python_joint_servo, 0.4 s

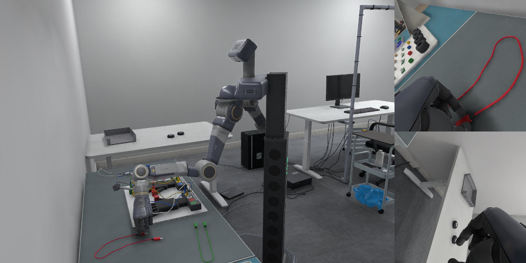R joints 103 48 -47 136 55 -98 -36, 321 -445 1073, 20 -61 -77, 95 31 0, 11, tips 15 28 124, 15 65 125, 6 44 74, -10 40 66, -21 39 60. L joints 57 35 -19 60 -27 -86 80, 343 647 775, -1 2 -100, 50 -86 -3, 0, tips 15 -35 123, 16 -58 124, 6 -44 73, -10 -40 64, -22 -39 58. Torso joints 580. Base. Camera -264 1507 1451, 36 -90 -25, -93 -36 -4
right.servo_j([1.801, 0.841, -0.820, 2.378, 0.952, -1.712, -0.637])
right.gripper.move(0.011)
right.move_thumb(0.015, 0.028, 0.124)
right.move_index(0.015, 0.065, 0.125)
right.move_middle(0.006, 0.044, 0.074)
right.move_ring(-0.010, 0.040, 0.066)
right.move_little(-0.021, 0.039, 0.060)
left.servo_j([0.994, 0.611, -0.329, 1.041, -0.474, -1.500, 1.393])
left.gripper.move(0.000)
left.move_thumb(0.015, -0.035, 0.123)
left.move_index(0.016, -0.058, 0.124)
left.move_middle(0.006, -0.044, 0.073)
left.move_ring(-0.010, -0.040, 0.064)
left.move_little(-0.022, -0.039, 0.058)
torso.move(0.580)
base.move(0.000, 0.000, 0.000)

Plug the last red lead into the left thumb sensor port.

right.servo_j([1.798, 0.842, -0.821, 2.377, 0.950, -1.712, -0.634])
right.gripper.move(0.012)
right.move_ring(-0.010, 0.041, 0.066)
right.move_little(-0.021, 0.039, 0.059)
left.servo_j([0.993, 0.612, -0.328, 1.026, -0.475, -1.488, 1.401])
left.gripper.move(0.012)
left.move_thumb(0.015, -0.027, 0.124)
left.move_index(0.015, -0.063, 0.126)
left.move_middle(0.006, -0.043, 0.074)
left.move_ring(-0.010, -0.040, 0.066)
left.move_little(-0.022, -0.039, 0.060)
